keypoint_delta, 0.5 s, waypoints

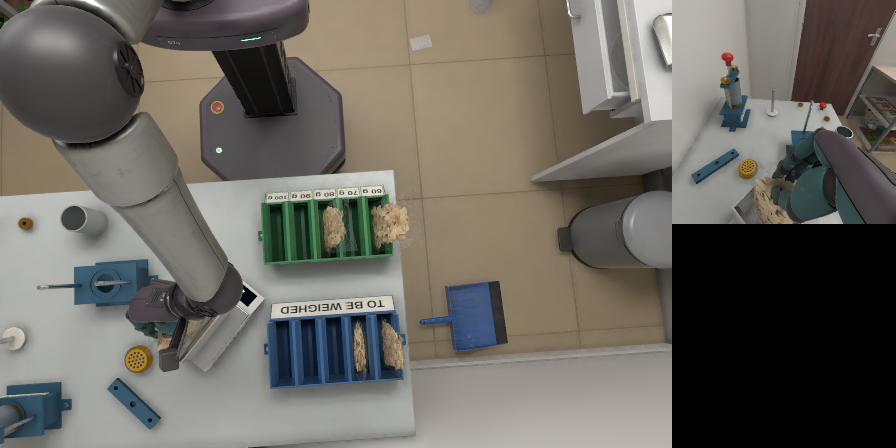R -310 806 -104, -13 87 -48, -96 0 26, 2, tips 15 36 124, 21 53 125, 4 53 125, -12 50 122, -28 50 110. Base. Camera 1037, 0 99 10, 100 0 0

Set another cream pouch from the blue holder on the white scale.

R499535502530500493470500509t500481502i500523502m500523502r499523502l498524503 B500500500
